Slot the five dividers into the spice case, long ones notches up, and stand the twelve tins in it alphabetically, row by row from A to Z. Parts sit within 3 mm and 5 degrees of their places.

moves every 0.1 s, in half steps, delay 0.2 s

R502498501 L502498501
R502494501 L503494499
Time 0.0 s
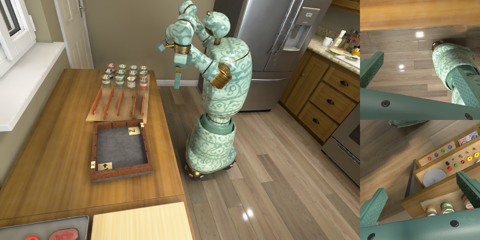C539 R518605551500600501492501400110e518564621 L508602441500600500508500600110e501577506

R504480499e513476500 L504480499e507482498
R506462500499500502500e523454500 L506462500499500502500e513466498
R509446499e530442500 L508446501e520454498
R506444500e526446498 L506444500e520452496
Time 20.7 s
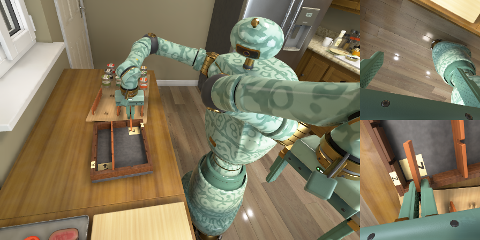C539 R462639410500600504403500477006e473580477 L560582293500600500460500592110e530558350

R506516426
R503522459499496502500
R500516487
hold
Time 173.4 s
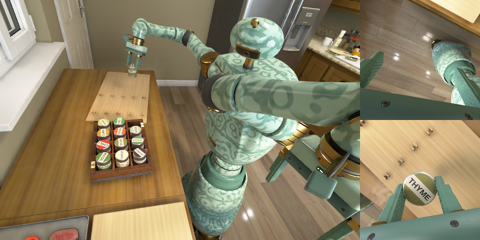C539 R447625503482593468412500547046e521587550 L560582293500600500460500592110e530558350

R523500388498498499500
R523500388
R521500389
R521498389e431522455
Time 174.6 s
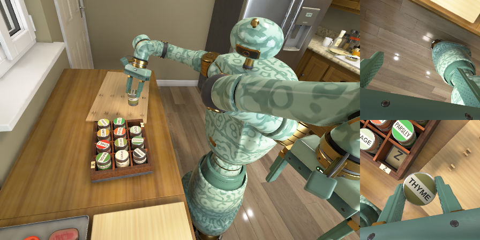C539 R461625434483593468411500546046e482599516 L560582293500600500460500592110e530558350

R516506427497498501500
R510510457
R504510482
hold
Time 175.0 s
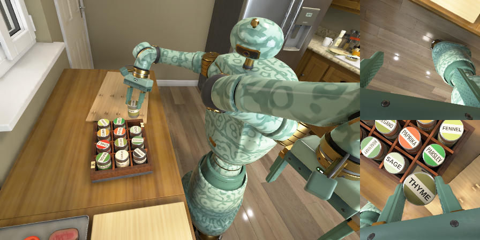C539 R465626416483593467411500546046e476600502 L560582293500600500460500592110e530558350

hold
hold
R501524503
R503550503
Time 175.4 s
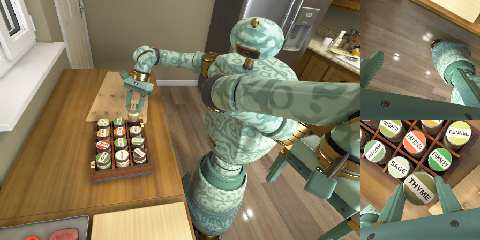C539 R465627415483593467411500546046e476601502 L560582293500600500460500592110e530558350

R503568503
R501568503
R501556503
R501540503
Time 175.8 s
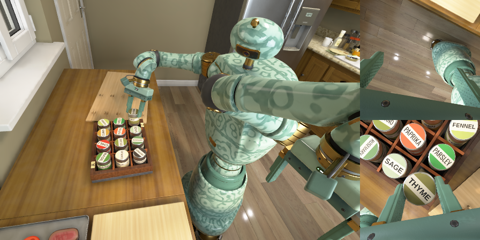C539 R465638415483593466411500546046e478607504 L560582293500600500460500592110e530558350

R500522500
R502510501
R502504501
R502502501500500500512
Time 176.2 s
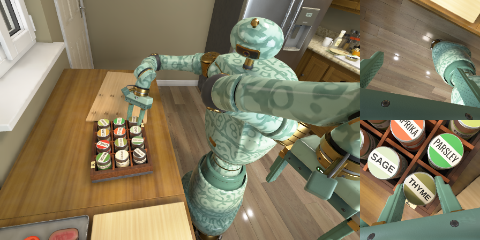C539 R465645415483593466411500546046e479611505 L560582293500600500460500592110e530558350

hold
hold
hold
hold
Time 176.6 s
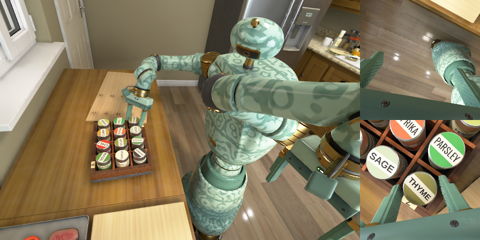C539 R465646415483593466411500546058e479611505 L560582293500600500460500592110e530558350

hold
R500476500
R503448499500500500538
R510418495
R522404491500500500540
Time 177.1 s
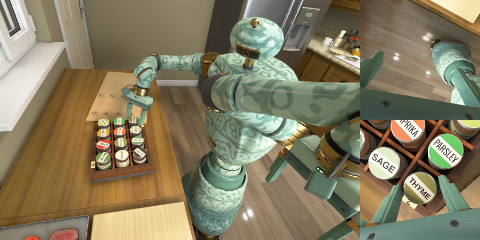C539 R465641415483593466411500546060e478608504 L560582293500600500460500592110e530558350

R549414479500500500520
R575434464
R589452456
R590464459
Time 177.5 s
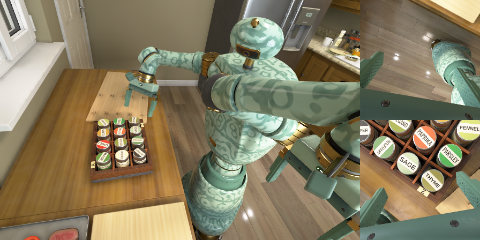C539 R474624411482592466411500546110e474599497 L560582293500600500460500592110e530558350

R572476468
R548484478
R523494489
R510498497
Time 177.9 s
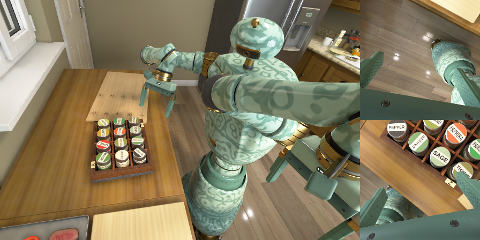C539 R489619404482593467411499546110e472594485 L560582293500600500460500592110e530558350

hold
hold
hold
hold
